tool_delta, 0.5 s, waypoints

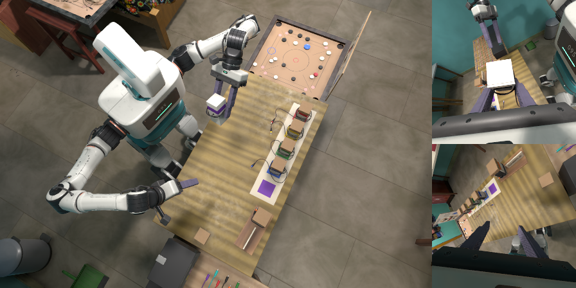R -186 1076 198, 40 86 32, -81 50 -31, 80. L -49 984 462, -24 73 -64, -76 27 59, 51. Base. Camera 1416, -7 95 32, 100 7 0

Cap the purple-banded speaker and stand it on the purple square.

R574569555486528468500 L462501524501480505490 B500500500
